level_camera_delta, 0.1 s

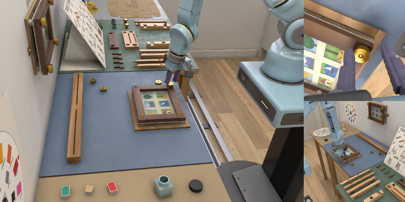R 97 579 993, -19 98 0, 73 14 67, 34. Base. Camera 640, 3 56 83, 100 -6 0

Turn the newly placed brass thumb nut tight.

R500505512500500500500 B500500500
